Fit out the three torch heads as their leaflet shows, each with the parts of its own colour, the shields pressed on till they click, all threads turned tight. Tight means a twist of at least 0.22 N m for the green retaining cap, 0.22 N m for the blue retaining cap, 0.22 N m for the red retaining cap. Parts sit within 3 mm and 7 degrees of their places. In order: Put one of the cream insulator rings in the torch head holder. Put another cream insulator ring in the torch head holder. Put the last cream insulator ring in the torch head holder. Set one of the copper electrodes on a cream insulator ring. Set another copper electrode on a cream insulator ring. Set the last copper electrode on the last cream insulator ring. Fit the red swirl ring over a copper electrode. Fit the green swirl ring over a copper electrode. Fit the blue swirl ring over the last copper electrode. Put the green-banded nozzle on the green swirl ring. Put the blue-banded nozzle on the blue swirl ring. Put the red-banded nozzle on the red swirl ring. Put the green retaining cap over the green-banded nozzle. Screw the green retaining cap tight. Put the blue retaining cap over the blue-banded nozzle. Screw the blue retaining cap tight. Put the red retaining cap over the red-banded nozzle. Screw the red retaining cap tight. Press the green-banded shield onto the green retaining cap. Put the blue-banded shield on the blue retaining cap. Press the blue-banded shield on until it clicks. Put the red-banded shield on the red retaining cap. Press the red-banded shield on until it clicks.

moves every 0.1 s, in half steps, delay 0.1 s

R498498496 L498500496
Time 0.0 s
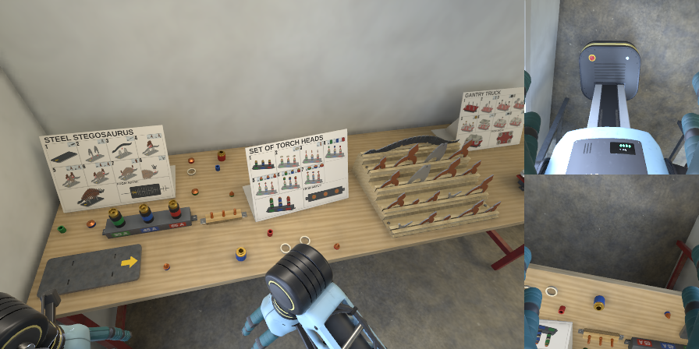C548 R515642286500600500410500457112t519434631i519566631m481566631r481434631e558625234 L431641268500600500590500543112t519566631i519434631m481434631r481566631e409623205

R498496496 L498496496
R498488496e500488502 L498488496e502490502
R500474498e500476502 L500476496e500476502
R500460498e500460502 L500462496e500460500
R500448496e498452502 L500448496e504456504
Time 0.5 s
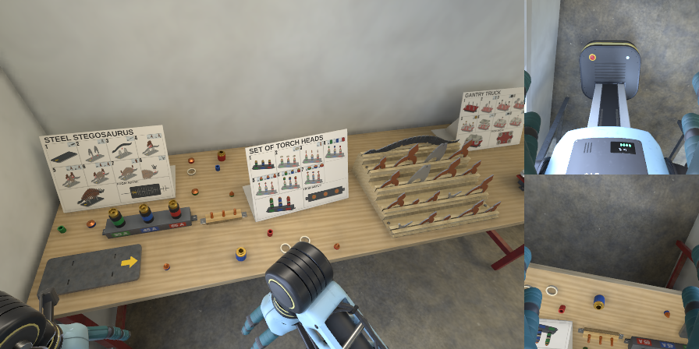C548 R515640286500600500410500457112t519434631i519566631m481566631r481434631e558623234 L431639268500600500590500543112t519566631i519434631m481434631r481566631e409622205

R498438496e494446502 L498438496e518450502
R498438496e494446502 L498438498e520450502
R498444496e496446502 L498444498e510448502
R500444496e498448500 L500444496e506448500
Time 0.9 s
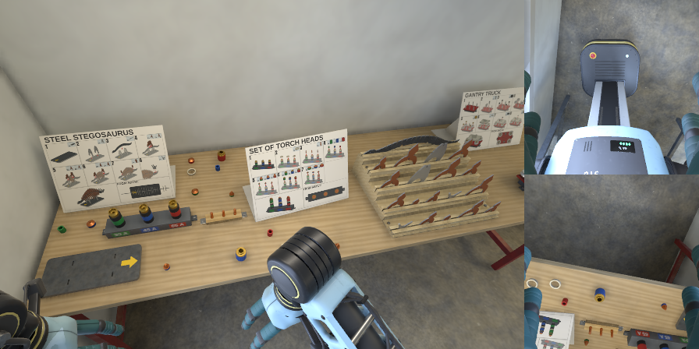C548 R515632286500600500410500457112t519434631i519566631m481566631r481434631e557614234 L431630268500600500590500544112t519566631i519434631m481434631r481566631e411613205

R498446496e498448500 L500446496e504448500
R498446496e498448502 L498446496e504448500
R498446496e500448502 L498448496e502450502
R500446498e500448502 L498448496e500450502
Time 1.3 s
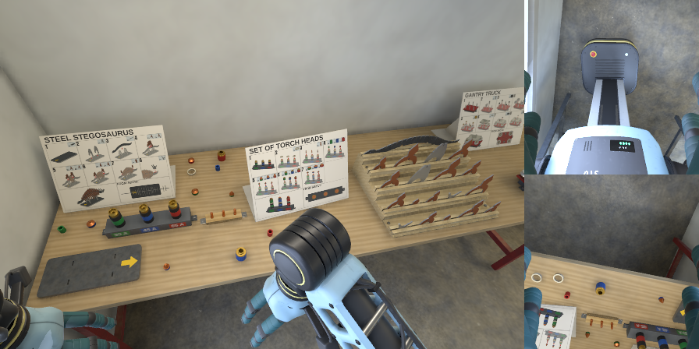C548 R515621285500600500410500457112t519434631i519566631m481566631r481434631e557604234 L431619268500600500590500543112t519566631i519434631m481434631r481566631e412603205

R500448498e500448500 L500448496e498450502
R500450496e500448500 L498450496e494450504
R498448496e500448500 L498448496e498450502
R498448496e500448502 L498448496e498450502
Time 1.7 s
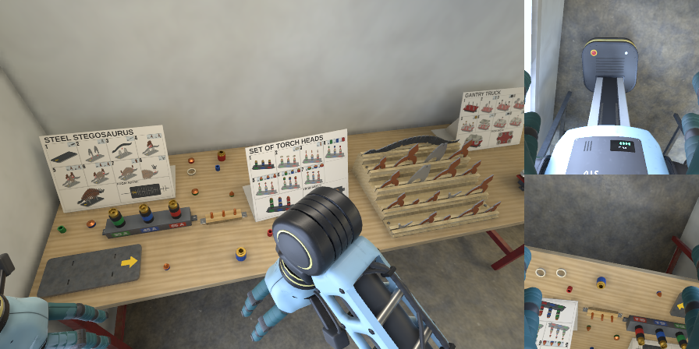C548 R515612286500600500410500457112t519434631i519566631m481566631r481434631e557595234 L431610268500600500590500543112t519566631i519434631m481434631r481566631e412594205

R498446496e500448502 L500448496e500450502
R498446496e500448502 L500448496e502450502
R498448496e500450502 L498450496e496452504
R498458496e504452500 L498458496e484452502
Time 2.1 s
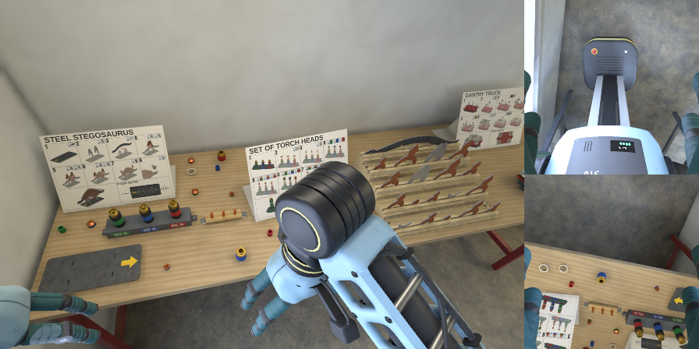C548 R515603286500600500410500457112t519434631i519566631m481566631r481434631e557585234 L431602268500600500590500543112t519566631i519434631m481434631r481566631e411585205

R500470496e506464500 L498470496e484462500
hold
hold
hold
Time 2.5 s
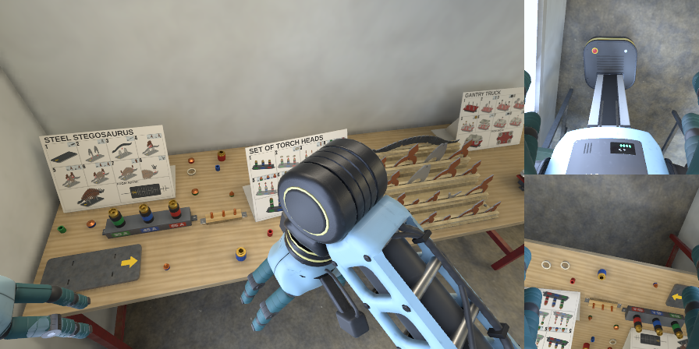C548 R515596285500600500410500457112t519434631i519566631m481566631r481434631e558579234 L431595268500600500590500543112t519566631i519434631m481434631r481566631e409577205

hold
hold
hold
B501499500
R498498496 B505496499
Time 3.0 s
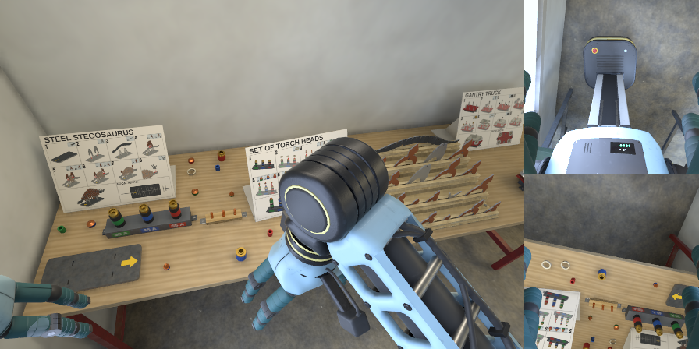C548 R515596286500600500410500457112t519434631i519566631m481566631r481434631e558579234 L431595268500600500590500543112t519566631i519434631m481434631r481566631e409577205

B510492498
B516487496
B521483495
B527478494
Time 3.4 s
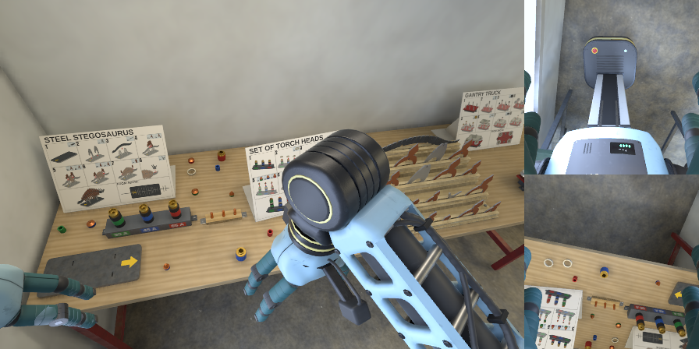C548 R516596288500600500410500457112t519434631i519566631m481566631r481434631e559579239 L432595271500600500590500543112t519566631i519434631m481434631r481566631e411578211

B531474493
B535471492
B539468491
B543465490
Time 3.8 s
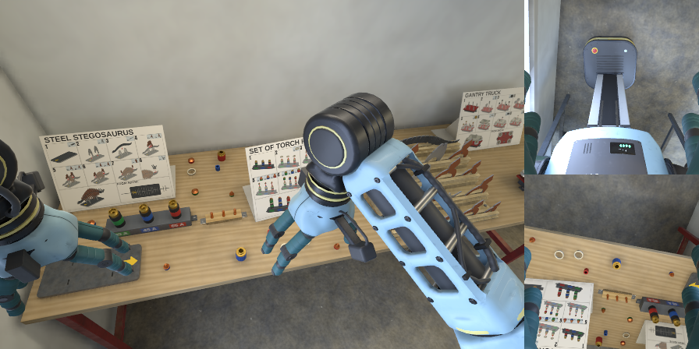C548 R522596304500600500409500459112t519434631i519566631m481566631r481434631e565579253 L438595288500600500591500541112t519566631i519434631m481434631r481566631e416578229

B546462490
B549460489
B552458488
B554456488
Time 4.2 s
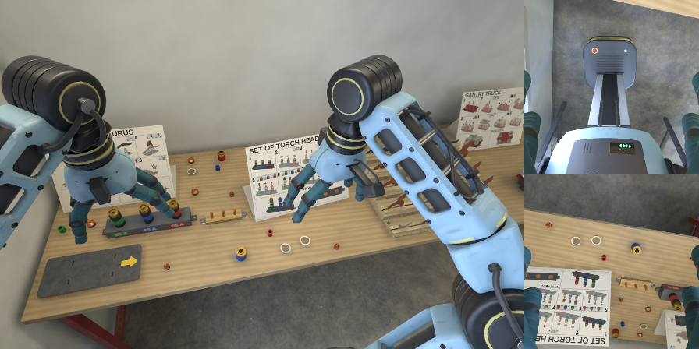C548 R534596329500600500408500462112t519434631i519566631m481566631r481434631e573579276 L449595317500600500592500538112t519566631i519434631m481434631r481566631e424578256

B555455488
B555454488
B555454487
B555455487
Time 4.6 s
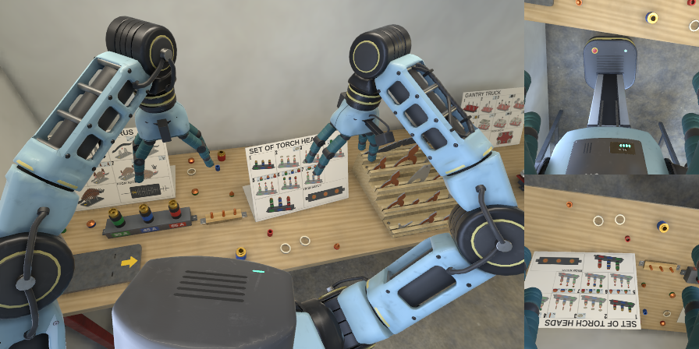C548 R546596354500600500406500465112t519434631i519566631m481566631r481434631e585579302 L460595344500600500594500535112t519566631i519434631m481434631r481566631e434577287

B554456488
B553456488
B551458488
B549460489
